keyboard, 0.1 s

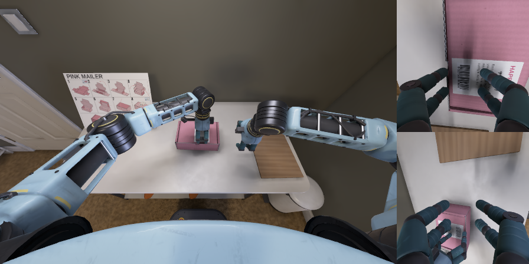R 177 450 284, 2 94 34, -4 34 -94, 42, tips 18 -29 132, 19 29 131, -19 29 131, -19 -29 131. L 17 545 354, 0 99 -11, 2 11 99, 51, tips 18 35 130, 19 -32 131, -19 -32 131, -19 34 131. Base. Head 0 55. Camera 635, 0 82 57, 100 0 0

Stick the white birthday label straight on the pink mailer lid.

R> x1 L> s2 z11
